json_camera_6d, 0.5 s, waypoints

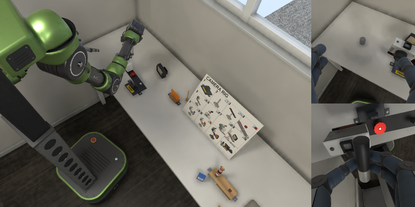R -179 -298 1430, -19 66 72, 45 72 -54, 16, tips 0 -17 144, 12 16 146, -12 17 146. L -404 -341 1382, 38 -22 90, 86 43 -26, 120, tips 0 70 145, 12 -68 147, -12 -68 147. Base. Camera 2124, 0 -53 -85
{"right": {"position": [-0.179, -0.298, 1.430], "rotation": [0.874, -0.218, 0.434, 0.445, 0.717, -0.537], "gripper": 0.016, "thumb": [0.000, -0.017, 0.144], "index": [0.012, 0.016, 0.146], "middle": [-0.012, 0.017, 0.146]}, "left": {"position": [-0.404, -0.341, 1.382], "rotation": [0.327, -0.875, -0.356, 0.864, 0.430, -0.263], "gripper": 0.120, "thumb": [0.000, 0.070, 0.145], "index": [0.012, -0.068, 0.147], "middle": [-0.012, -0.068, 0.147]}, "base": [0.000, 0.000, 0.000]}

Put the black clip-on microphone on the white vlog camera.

{"right": {"position": [-0.196, -0.320, 1.452], "rotation": [0.816, -0.308, 0.490, 0.552, 0.667, -0.500], "gripper": 0.001, "thumb": [0.000, -0.004, 0.140], "index": [0.012, 0.005, 0.142], "middle": [-0.012, 0.006, 0.142]}, "left": {"position": [-0.404, -0.341, 1.382], "rotation": [0.327, -0.875, -0.358, 0.864, 0.431, -0.263], "gripper": 0.120, "thumb": [0.000, 0.069, 0.145], "index": [0.012, -0.067, 0.147], "middle": [-0.012, -0.068, 0.147]}, "base": [0.000, 0.000, 0.000]}
